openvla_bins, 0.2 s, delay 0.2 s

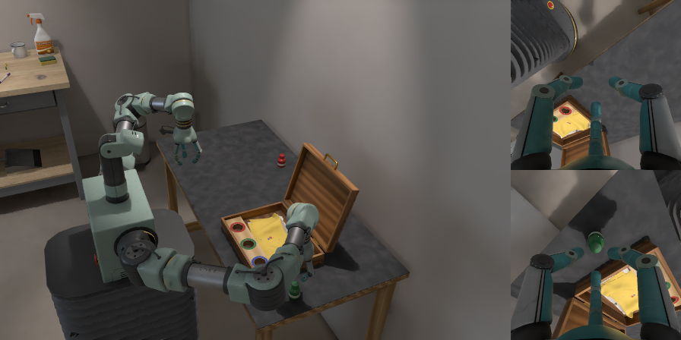R 133 332 1480, -3 82 57, -69 -43 58, 42, tips 0 -29 147, 25 14 146, -25 15 146. L -273 -44 1819, -2 83 56, -32 -54 78, 46, tips 0 31 147, 27 -15 147, -27 -16 147. Base. Camera 1217, 3 -83 -56

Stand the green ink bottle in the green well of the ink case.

128 134 132 128 128 128 76 128 128 128 128 128 128 128 128 128 128 128 128 128 128 128 82 128 128 128 128 128 128 128 128 128 128 128 128
